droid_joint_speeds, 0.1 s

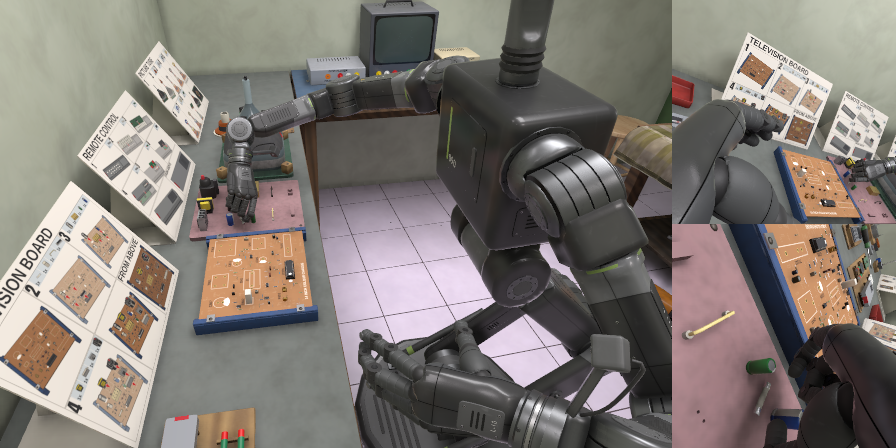R joints 64 52 -72 67 120 -67 -118, 536 -301 20, 37 14 -92, -33 95 1, 26, tips 16 19 107, 16 75 108, 7 44 74, -10 40 66, -22 39 60. L joints -22 37 61 122 122 -78 29, 276 351 281, 9 -96 -27, -99 -8 -7, 96, tips 15 12 123, 21 -106 124, 4 -106 125, -13 -107 122, -28 -104 102. Torso joints 264. Base. Camera 414 658 685, -11 -79 -60, -99 15 -1

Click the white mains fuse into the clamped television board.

[-0.03, -0.02, -0.04, -0.03, -0.10, 0.08, 0.07, 0.73, 0.000, 0.000, 0.000, 0.000, 0.000, 0.000, 0.000, 0.000, 0.000, 0.000, 0.000, 0.000, 0.000, 0.000, 0.000, 0.00, 0.00, 0.00, 0.00, 0.00, 0.00, 0.00, 0.00, 0.000, 0.000, 0.000, 0.000, 0.000, 0.000, 0.000, 0.000, 0.000, 0.000, 0.000, 0.000, 0.000, 0.000, 0.000, 0.000, 0.000, 0.000, 0.00]
